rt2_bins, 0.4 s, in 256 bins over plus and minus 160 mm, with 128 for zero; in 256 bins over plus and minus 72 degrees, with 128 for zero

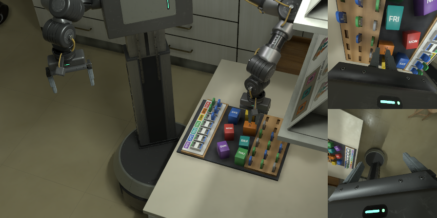R 542 -327 521, 0 0 -100, 0 -100 0, 110. L 488 325 101, -1 0 -100, -59 -81 1, 16. Base. Camera 1781 -226 1606, -69 10 -71, 22 97 -7

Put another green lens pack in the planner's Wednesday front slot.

0 128 128 128 128 128 128 0 143 147 102 128 128 128 217 128 128 128
